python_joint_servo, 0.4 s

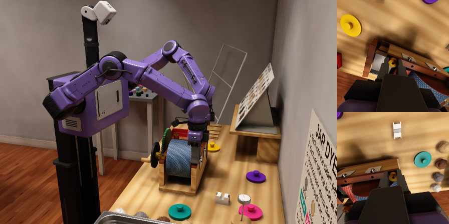R joints 131 -10 13 71 15 -69 27, 593 -99 153, 1 0 -100, 18 -98 0, 23. L joints 128 16 40 87 -26 -74 86, 547 116 153, 0 0 -100, 37 -93 0, 24. Torso joints 785. Base. Camera 949 -1087 695, -41 85 -32, 90 43 0
right.servo_j([2.292, -0.169, 0.231, 1.244, 0.259, -1.212, 0.472])
right.gripper.move(0.023)
left.servo_j([2.233, 0.282, 0.703, 1.516, -0.448, -1.291, 1.492])
left.gripper.move(0.024)
torso.move(0.785)
base.move(0.000, 0.000, 0.000)

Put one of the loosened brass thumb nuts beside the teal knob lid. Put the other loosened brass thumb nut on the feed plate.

right.servo_j([2.294, -0.160, 0.240, 1.241, 0.251, -1.222, 0.441])
right.gripper.move(0.000)
left.servo_j([2.241, 0.276, 0.698, 1.514, -0.434, -1.293, 1.522])
left.gripper.move(0.000)
